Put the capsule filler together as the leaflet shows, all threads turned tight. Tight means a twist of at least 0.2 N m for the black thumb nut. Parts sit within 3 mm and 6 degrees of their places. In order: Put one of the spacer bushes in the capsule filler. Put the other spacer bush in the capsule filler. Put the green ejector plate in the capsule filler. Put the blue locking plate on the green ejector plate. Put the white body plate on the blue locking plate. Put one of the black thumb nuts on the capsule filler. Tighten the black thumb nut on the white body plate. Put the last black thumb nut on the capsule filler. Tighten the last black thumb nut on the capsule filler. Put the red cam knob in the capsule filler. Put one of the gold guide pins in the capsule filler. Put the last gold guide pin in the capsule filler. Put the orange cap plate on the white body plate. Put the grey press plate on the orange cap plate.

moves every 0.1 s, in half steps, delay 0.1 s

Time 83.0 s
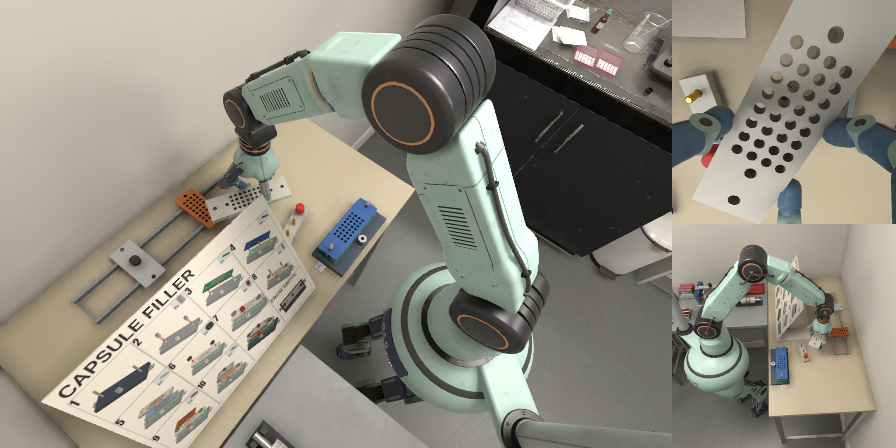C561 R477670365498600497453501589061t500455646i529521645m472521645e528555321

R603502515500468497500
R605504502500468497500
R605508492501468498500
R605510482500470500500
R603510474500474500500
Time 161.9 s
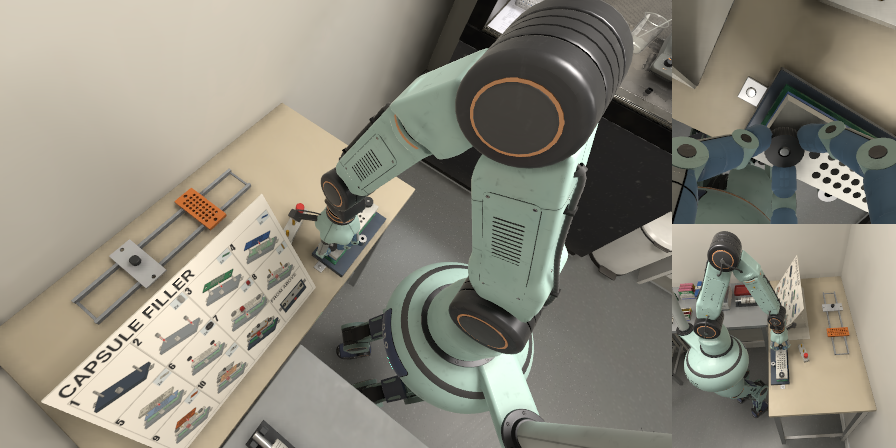C561 R519682336500600500566500575021t500482646i516510647m484509647e544541307

R497500500500618500500
R499500502500618500500
R500500500500618500500i490492494m511491494
R500500500500620500500
R500500500500610500500
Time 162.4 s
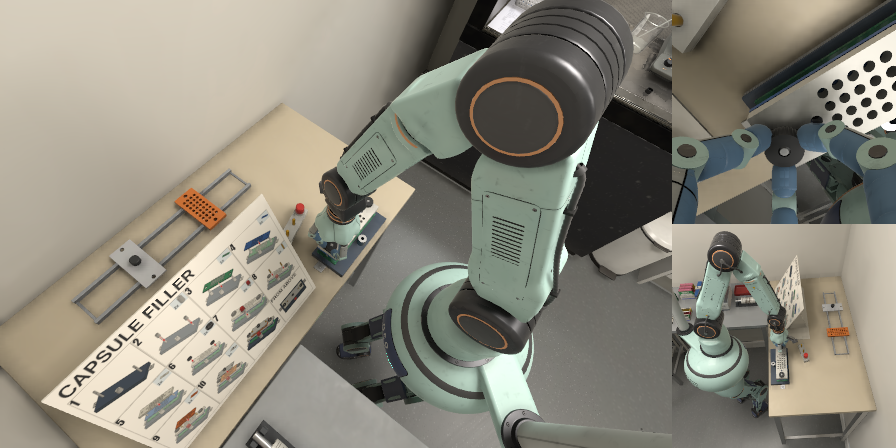C561 R519682336500600500597500474021t500482647i516509647m484509647e544541308

R499500502500570500500
hold
Rt500508497i491494496m509493495
Rt500509496i490493495m510492494
Rt500507497i492494496m508494496
R500500500501496498500t500502499i497498499m503498499
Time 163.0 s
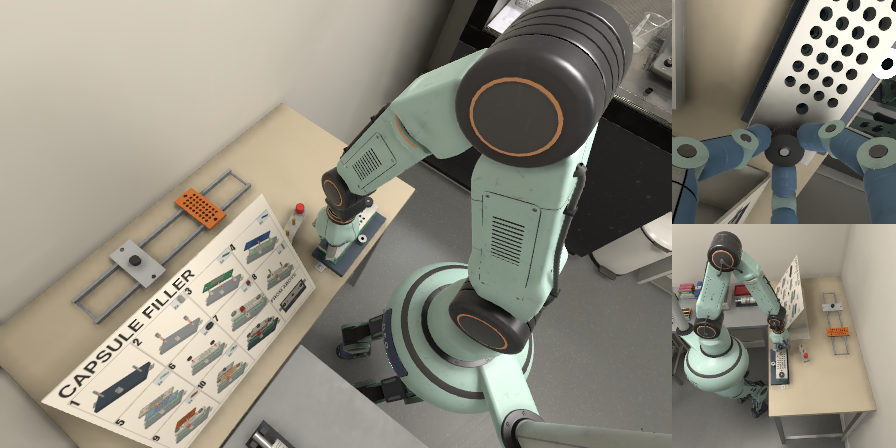C561 R519682336500600500578500437021t500482647i517509647m484509647e544541308

R500500500500492500500t500499500i501500500m499500500
R500500500500490500500t500497500i503501500m497502500
R500500500500482500500t500496500i503502500m496502500
R500500500500444500500
R500500500500404500500i502501500
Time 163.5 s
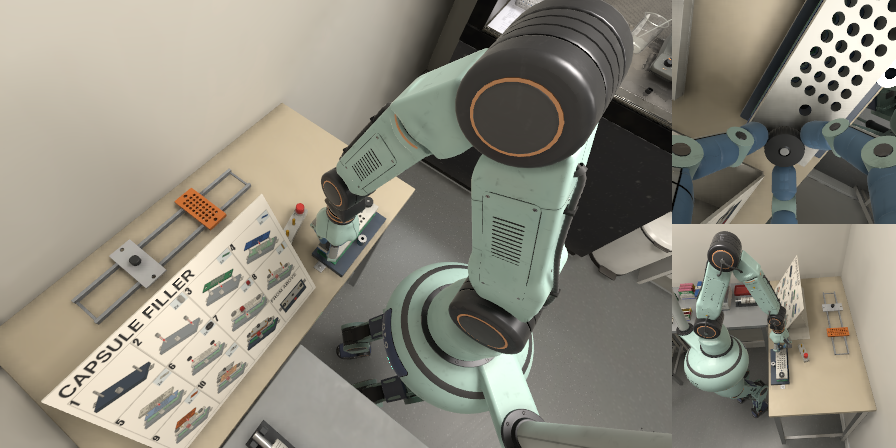C561 R519682336500600500586500449028t500478647i519511647m481511647e544541308

R500500500500386500500i501500500
R500500500500384500500
R500500500500382500500
R500500500500382500500
R500500500500382500500
